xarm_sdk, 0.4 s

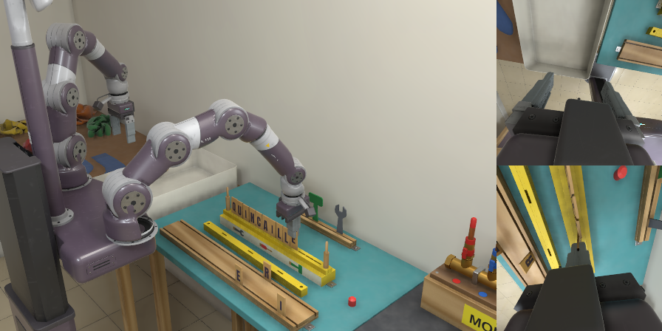R 545 -281 956, 11 8 -99, 99 0 11, 3. L 334 348 1149, 0 0 -100, 0 -100 0, 94. Base. Camera -476 -1314 1860, 58 70 -42, 76 -64 -2
right.set_servo_cartesian([544.9, -280.8, 955.7, 173.5, -4.8, 90.6])
right.set_gripper_position(25)
left.set_servo_cartesian([333.9, 347.7, 1149.5, 179.9, 0.1, 0.0])
left.set_gripper_position(850)
base.move(0.0, 0.0, 0.0)

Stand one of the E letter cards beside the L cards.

right.set_servo_cartesian([548.6, -280.7, 947.4, 176.4, -3.2, 90.4])
right.set_gripper_position(0)
left.set_servo_cartesian([333.3, 347.8, 1149.8, 179.9, 0.1, 0.0])
base.move(-0.2, 0.2, 0.0)
